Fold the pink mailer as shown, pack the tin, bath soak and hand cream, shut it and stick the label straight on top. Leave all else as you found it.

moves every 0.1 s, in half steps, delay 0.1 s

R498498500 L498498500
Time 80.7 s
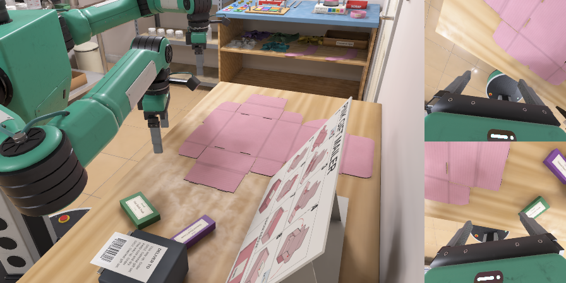C533 R464616428500600500498500400110e436572341 L485608533500600500499500400110e430565607

B501503498
B504510492
B509521483
B514532475
B519542468
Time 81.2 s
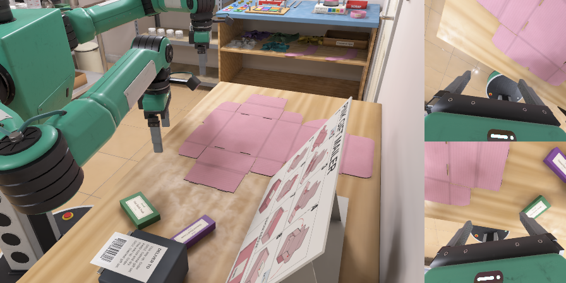C533 R464615429500600500495500400110e435572343 L489608533500600500495500400110e435565609

B523549462
B526555456
B528559453
B529562451
B529562450
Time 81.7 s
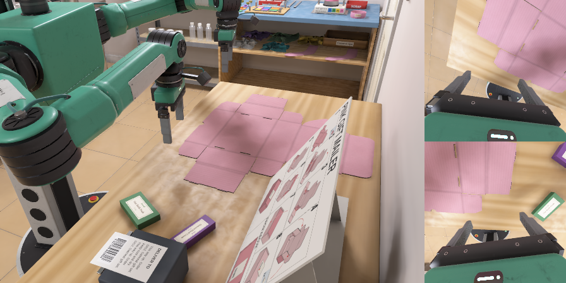C533 R471616439500600500480500402110e429572357 L511608538500600500480500402110e467565620

B529561451
B528559453
B525555456
B521547462
B518539469
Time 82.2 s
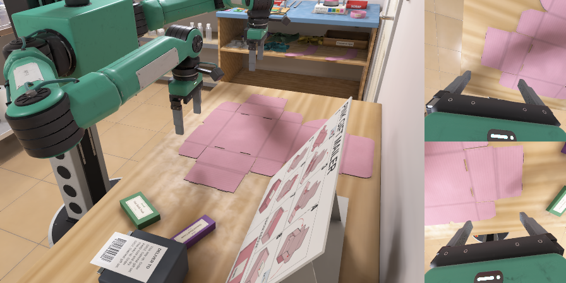C533 R480616449500600499464499407110e424572374 L536609539500600499464499407110e507565627

B514529477
B508519485
B503509493
hold
hold
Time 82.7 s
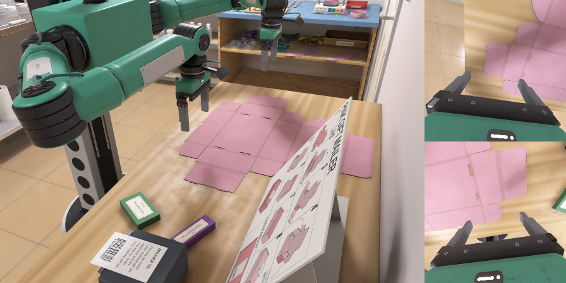C533 R483616451500600500458499409110e423572382 L545609539500600500459499409110e524565628

hold
hold
hold
hold
hold
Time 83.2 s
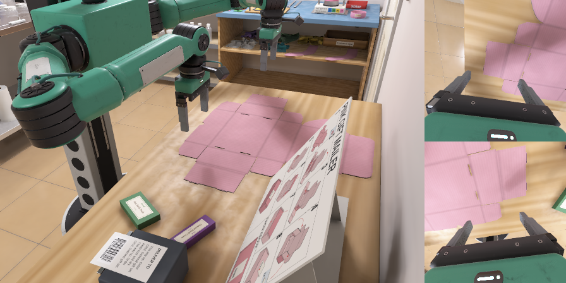C533 R483616451500600500458500409110e423572382 L545608538500600500459500409110e524565628

R494508515500516500490 L493508483500516500494
R493516530500532500479 L490518465500532500489
R494522535500540500500 L489522455500540500500
R494520535500542500490 L491522455500542500494
R490520536500540500500 L489522455500542500500
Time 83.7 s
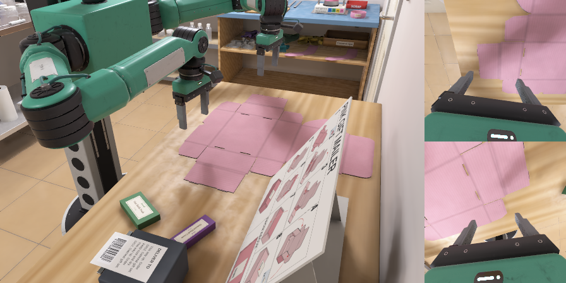C533 R482618456500600499442499418089e426573383 L544612533500600500443500418099e526567623

R490520536500540500490 L489522455500540500495
R492520536500540500500 L489520457500540498500
R494520535500540500489 L489520457500540498494e512508460
R492520538502540500500 L487522458500540500500e511506456
R492520538502540498490 L489522457500540500494e510508460
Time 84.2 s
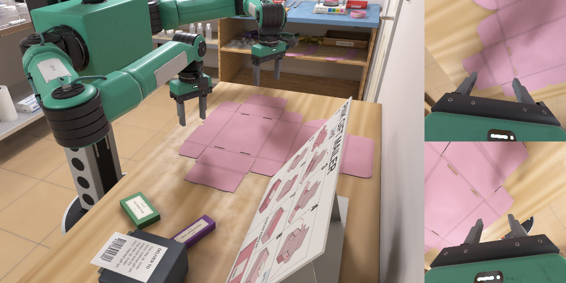C533 R481625466499600499415499447058e433575387 L541618520500600500415500447082e530569613

R492520536500540500500 L489522455498540500500e509510456
R492520536500542500490 L489520455498540500495
R492520536500542500500e527504518 L489522457500540500500
R492520536500540500490e525506516 L489522457500542500494
R492518536500540500500 L489520457500540498500
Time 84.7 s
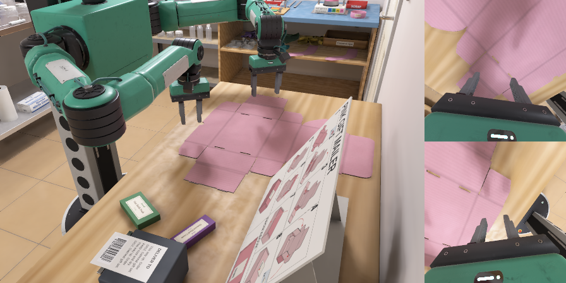C533 R479630475500600500402500482029e439577391 L539624508499600500402499481065e532572602

R492520536500540500489 L489520457500540498495
R492520538500540500500 L487524458500540500500
R492520538500540500491 L489522455500540500494
R492520536500540500500 L489522455500540500500
R492520536502540498494 L489520457500540500496
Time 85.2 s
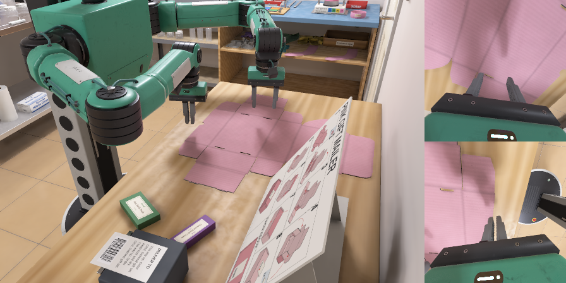C533 R477635483499600500401499514006e447581397 L537630498500600500401500514054e534575591

R493518532502536498500 L490518463500536500500
R494514525500530500500 L491514469498528498500
R496506515 L495508483498516498500
R497500507500506500500
hold
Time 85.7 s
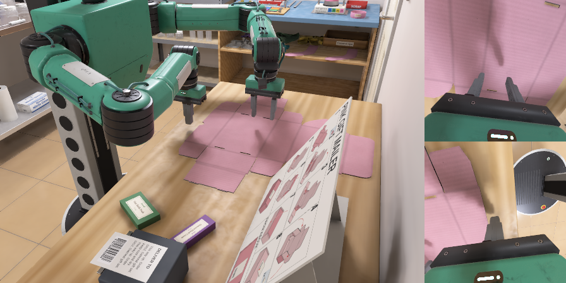C533 R476640490500600500409500541000e452584402 L535635489500600500409500541050e533578582

L496498501500500500500
R498500500 L498498500
hold
hold
R496498503
hold
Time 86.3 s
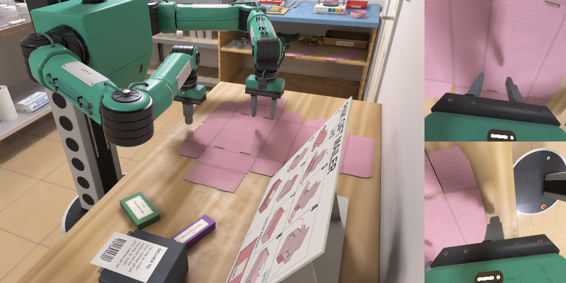C533 R476640490500600500409500541000e452584402 L535635489500600500409500541050e533578582

hold
hold
R505514495 L496520501
R511528492 L496542501e499516496
R509528494 L496550501
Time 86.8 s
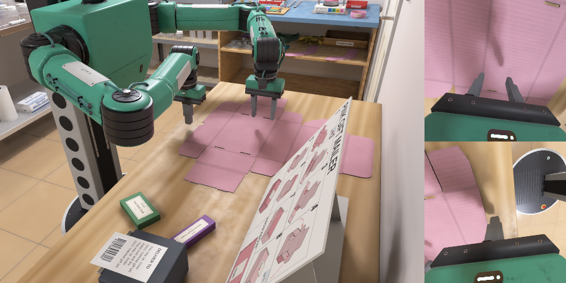C533 R476641490500600500409500541000e451585402 L535636489500600500409500541050e533578582

R506516497 L498536500
R500506500 L496520501
R500502500 L498510500
R504500499
R512498496
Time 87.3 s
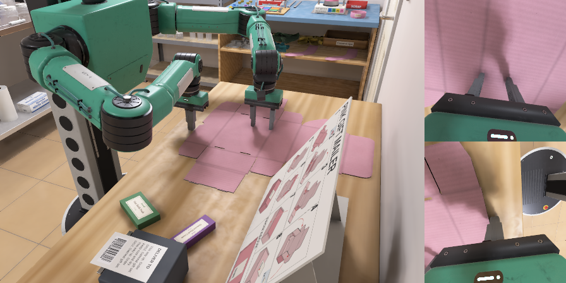C533 R478645489500600500409500541000e451587401 L535644489500600500409500541050e533582582

R513484494497500494500
R508470497494500487500
R510460496490500475500
R513460496487500468500e509460505
R519462493484500464500e512460510
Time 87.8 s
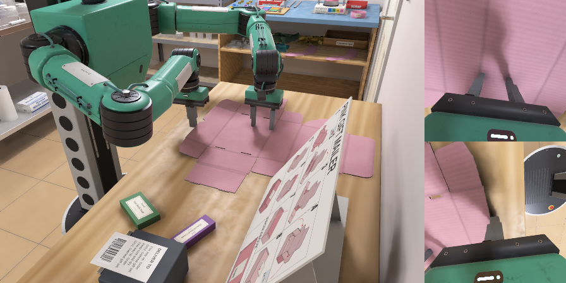C533 R479642489506600497409506541000e451584402 L535644489500600500409500541050e533582582

R523464492484500466500e512462510
R531468489485500468500
R534472484487500472500
R540476481488500474500
R545478478490500475500
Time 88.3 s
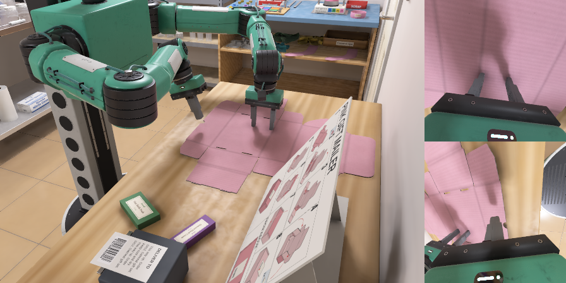C533 R486633486535592484416539538000e454575404 L535644489500600500409500541049e533581582

R553486477493500485500
R558496472
R560512472
R555524475
R540526481500500498500
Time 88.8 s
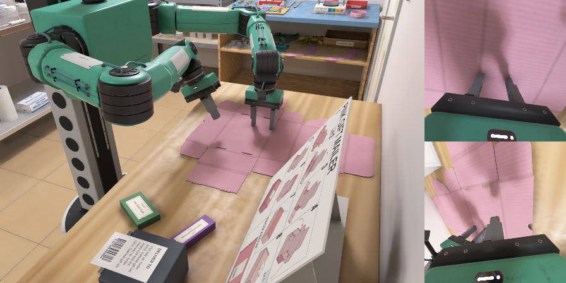C533 R499630480545587480421550536000e452573402 L535644489500600500409500541049e533581582

R524522488
R509512494
hold
hold
hold
hold
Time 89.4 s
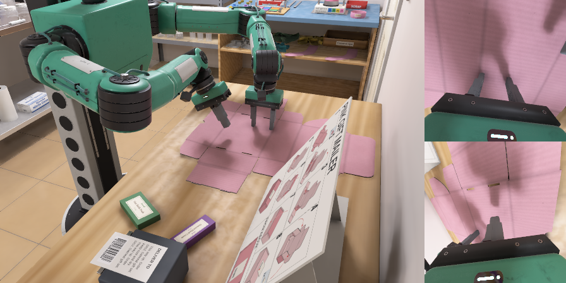C533 R507636476546587479421550536000e452576401 L535644489500600500409500541049e533581582

hold
R500496502
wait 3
R502500498500498500500
R505502495500496500500
R505502495
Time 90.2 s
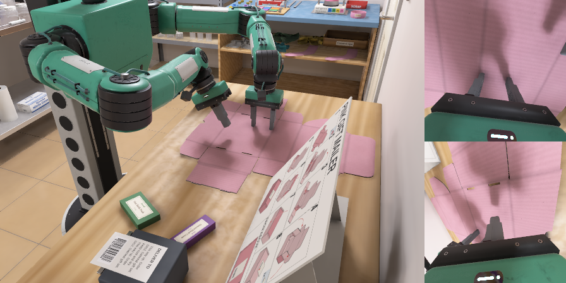C533 R507635476546587480421550535000e452576401 L535644489500600500409500541049e533581582

hold
R498498500
hold
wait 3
R494494503
R472476513e502482502 Le500508498
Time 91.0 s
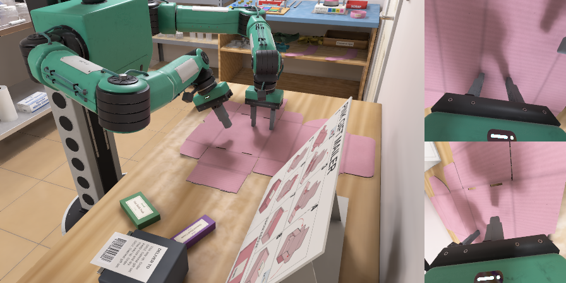C533 R508636476546587480420550534000e451576401 L535644489500600500409500541049e533581582

R443460525
R423466535
R414488532500500502511
R418510507503500508500
R423524476506500513527
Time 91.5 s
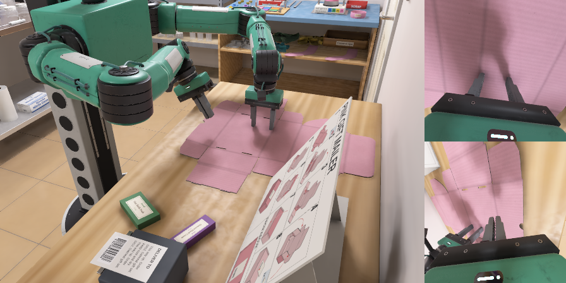C533 R492630482546587481420550534011e452573402 L535644489500600500409500541049e533582582

R428528443507502519500
R432526420510500523518e392510420
R441528410510500527500e375506419
R447530413510500525503e378508435
R466524441507500517500
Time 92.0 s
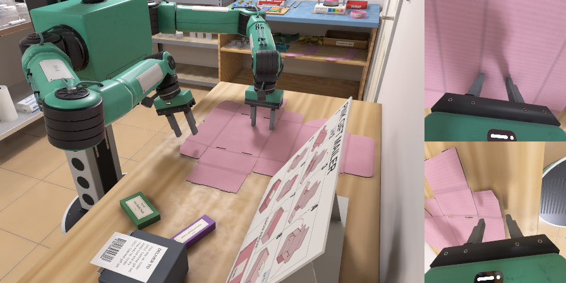C533 R476637467531594487413533537049e432576386 L535644489500600500409500541049e533582582

R483512470504500510500
R495504493
hold
R498498502500500500500
hold
R500498498
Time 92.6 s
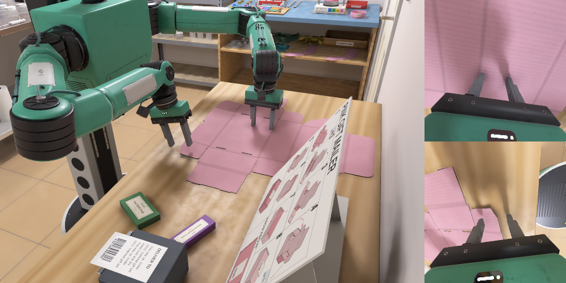C533 R471640458522597490411524538052e420577381 L535644489500600500409500541049e533582582

R504498489 L496508503
R511498480500500500504
R528496475
R547494476500500500516
R554492483
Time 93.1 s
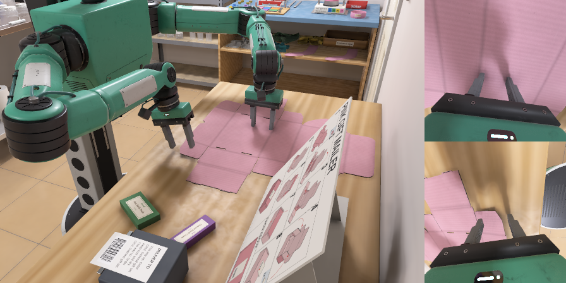C533 R474640455522597491411524538056e417577380 L535644489500600500409500541049e533582582

R553492491500500502513
R549490504504500510500
R544486519507500519500
R540482532510500525500e564486530 Le500506498
R539482540512500526488
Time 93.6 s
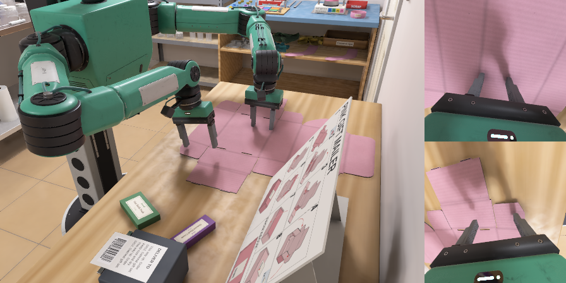C533 R486638453517598493410519539082e425576383 L535644489500600500409500541049e533582582

R535486543509500519500
R531492542506500511472
R527498540
R525498541500500502479
R515498542
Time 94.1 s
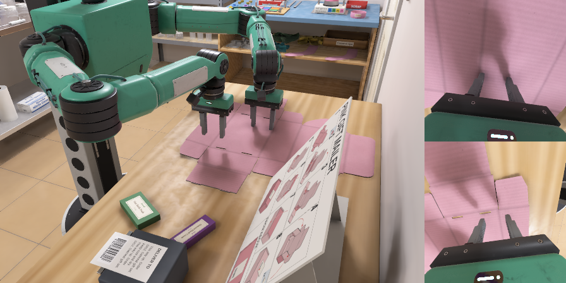C533 R496635463500600500408500539046e439575391 L535644489500600500409500541049e533582582

R504498540
R497500529
R493498519
R493498509
hold
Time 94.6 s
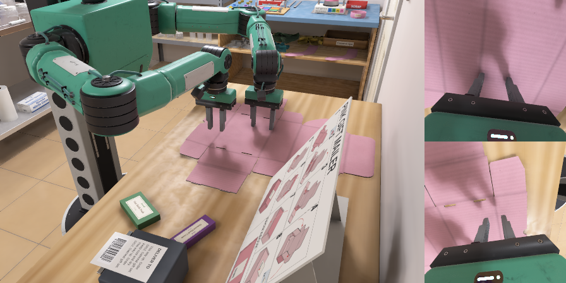C533 R498635472500600500408500539028e446575396 L535644489500600500409500541049e533582582

hold
R500500500500500500481
hold
hold
R498498502
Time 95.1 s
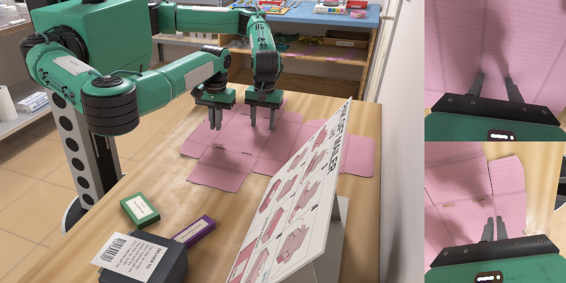C533 R498635473500600500408500539008e446575396 L535644489500600500409500541049e533582582

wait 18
R498498500500500500525
hold
hold
hold
R497500492500500498525
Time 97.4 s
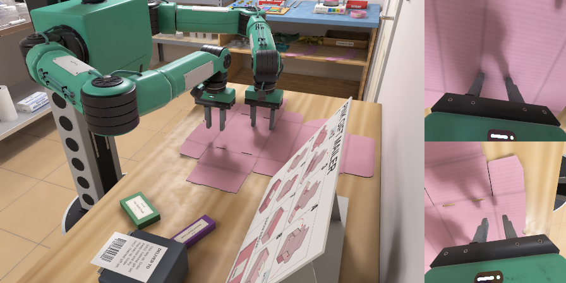C533 R497635473500600500408500539033e446575396 L535644489500600500409500541049e533582582

R492500477
R484496454500500498525
R477492435
R473472435497500494503e441480463
R474444450494500491500
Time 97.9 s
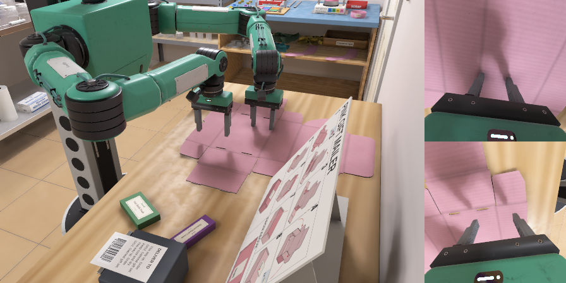C533 R495635466501600500408501539079e438575391 L535644489500600500409500541049e533582582

R481432473494500491500
R490442489
R496464499
R500482502500500500500
hold
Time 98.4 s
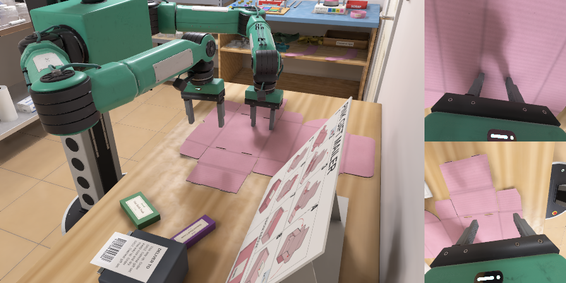C533 R491622457506600497408507539082e430568386 L535644489500600500409500541049e533582582

hold
hold
R481510485494500487495
R465526471488502476500
R468560475491502479500
R489584494497500492505
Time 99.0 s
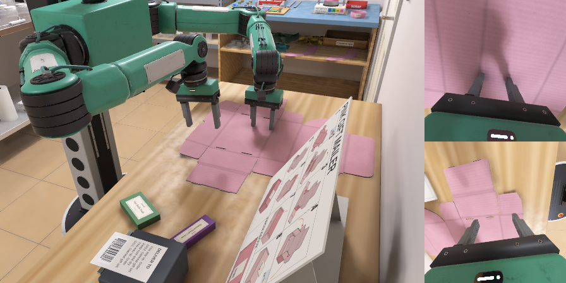C533 R489623455512599494409513539077e425568383 L535644489500600499409500541049e533582582

R509572509503500506500e515534504 L498510502
R521538519507500515500
R531504527509500521500
R534490537510498525487
R535488543509500519500
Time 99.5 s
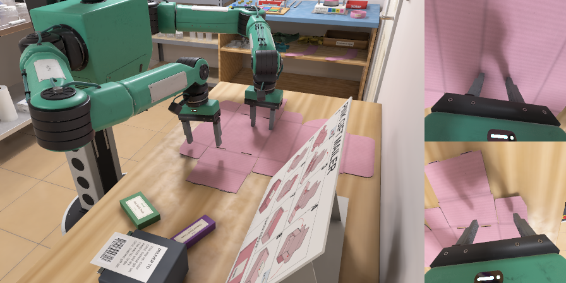C533 R489637455512599495409513540082e429575385 L535644489500600500409500541049e533581582

R533492543506500509465
R527496540503500504500
R523498541500500502480
R513500540500500500500
R504500538
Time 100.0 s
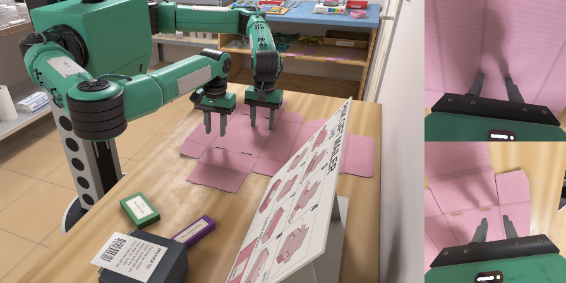C533 R497635465500600500408500540035e442575393 L535644489500600500409500541049e533581582

R497498529
R495498519
hold
hold
R498500500500500500481
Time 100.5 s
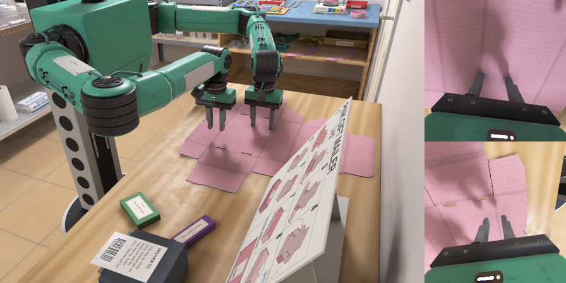C533 R498635473500600500408500540028e446575396 L535644489500600500409500541049e533581582

hold
hold
hold
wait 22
R500498502500500500525
hold
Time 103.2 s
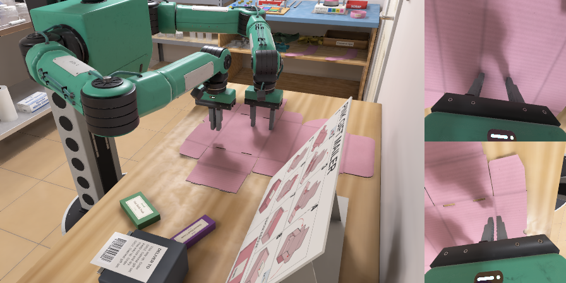C533 R498636472500600500408500540007e446576396 L535644489500600500409500541049e533581582

hold
hold
R496498490500500500525
R492498475
R484496454500500498526e461492472 Le500504498
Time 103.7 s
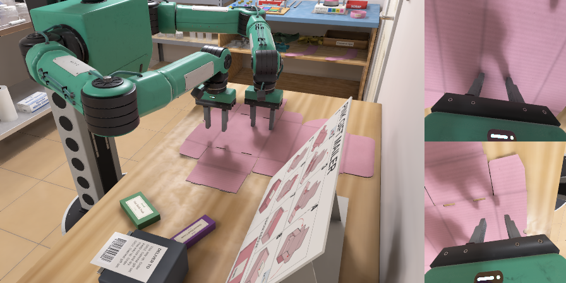C533 R498635472500600500408500540053e446575396 L535644489500600500409500541049e533581582

R476494437499500496500
R471474436497500494504
R474444450494500491500
R481432473494500491500
R490442489
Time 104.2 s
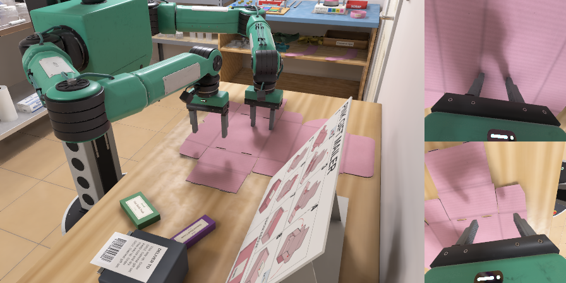C533 R492630458504600498408505539082e433572387 L535644489500600500409500541049e533581582

R498464498
R500482502
hold
hold
hold
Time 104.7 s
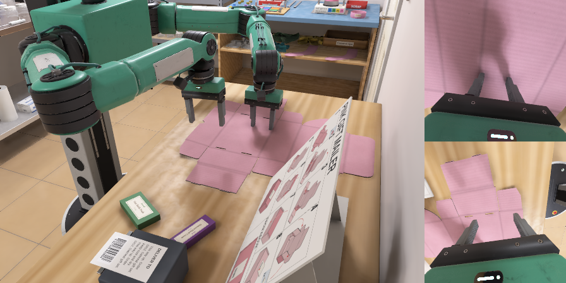C533 R491621457506600497408507540082e430568386 L535644489500600500409500541049e533581582

R477508485493500485489
R457520471488500474487 L498508502
R457544471490500475500
R477568485493500485504e469534483
R496574499497500496500e497532496
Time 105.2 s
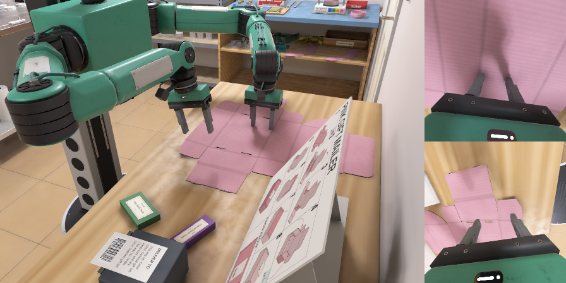C533 R485628452521597491410522539072e421570381 L535644489500600500409500541049e533581582

R509558507501500504509
R523526517507500515500
R537498526512500524500
R540484536512500526500
R537484543510500525479
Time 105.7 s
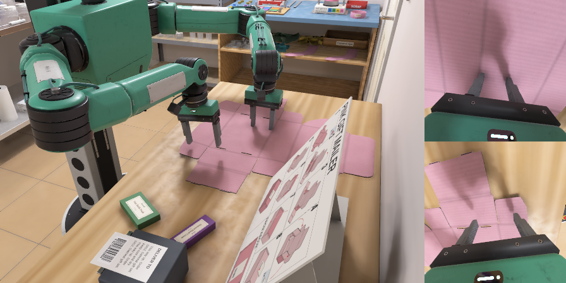C533 R490637455510599496409511539082e427575384 L535644489500600500409500541049e533581582

R533490543507500515500
R531494542503500508460
R525498543500500502477
R519498542500500500488
R506500539
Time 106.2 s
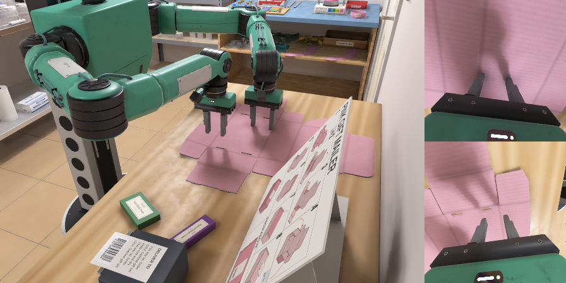C533 R498635466499600500408500540029e441575392 L535644489500600500409500541049e533581582

R498498535
R494498523
R496498511
hold
hold
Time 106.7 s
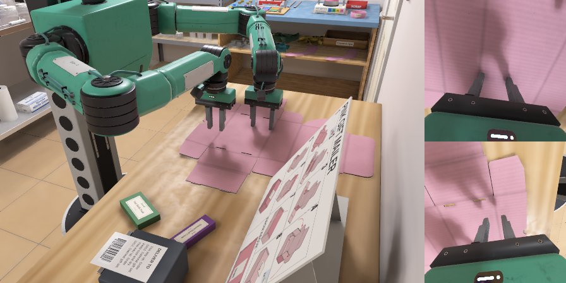C533 R498635472500600500408500540028e446575396 L535644489500600500409500541049e533581582

R498500502500500500481
hold
hold
R500498500
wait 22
R498500500500500500525
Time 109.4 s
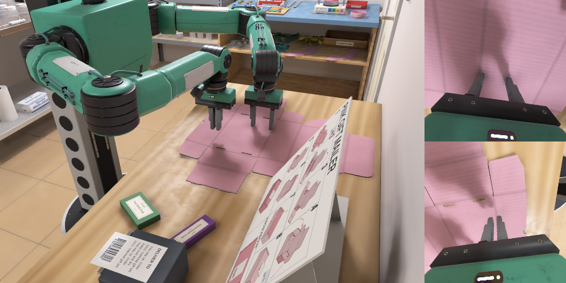C533 R498635472500600500408500540008e446575396 L535644489500600500409500541049e533581582

hold
hold
hold
R497498492500500500525
R492498477e481496485
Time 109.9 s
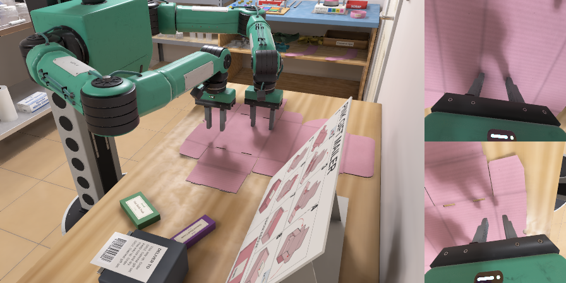C533 R498635472500600500408500540043e446575396 L535644489500600500409500541049e533581582

R484496454500500498525e461492470 Le499508496
R475492435499500496500
R473474433497500494503
R476444451494500491500
R481432473494500491500
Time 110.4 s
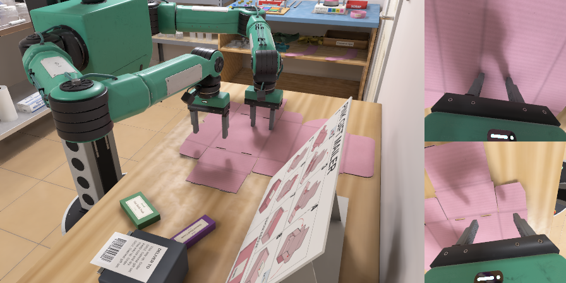C533 R493632459503600499408503540082e435573388 L535644489500600500409500541050e533581582

R490440489
R496464499
R500484502500500500500
R500496502
hold
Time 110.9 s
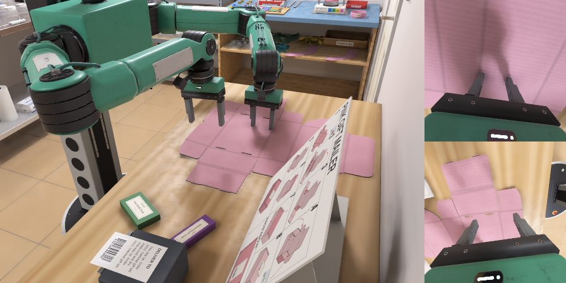C533 R491621457506600497408507539082e430568386 L535644489500600500409500541050e533582582

hold
R480510540500500500480
R462524577500500498460
R453530599498500498469e558504535
R453530599498500498469e563502540
R453530597500500498500
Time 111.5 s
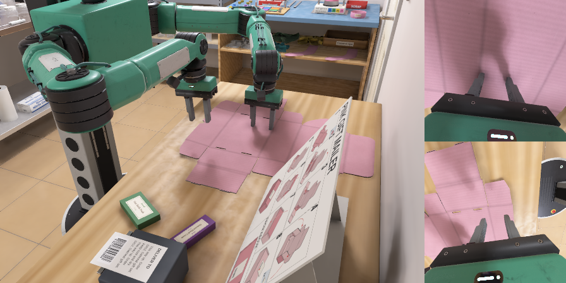C533 R486624466507600497408508539041e437568390 L535644489500600500409500541050e533582582

R456536588500500498480
R468556568
R485568543500500498500
R493550519
hold
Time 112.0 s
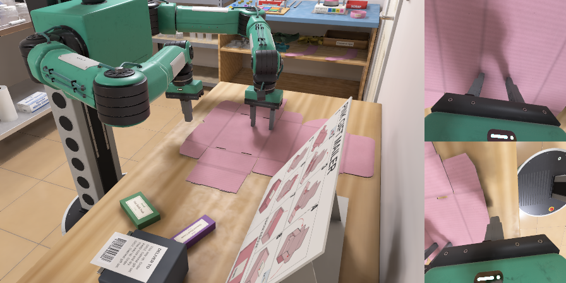C533 R476636488509600495409510539000e452574401 L535644489500600499409500541050e533582582

hold
R500498500
hold
hold
R500500500
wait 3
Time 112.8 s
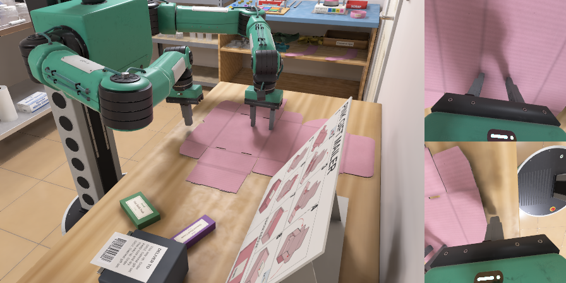C533 R476640489509599496409510539000e452576402 L535644489500600500409500541050e533582582

R504506497
R507514495
R509520494
R510518496
R512512496500500498500
R513502496499500494500
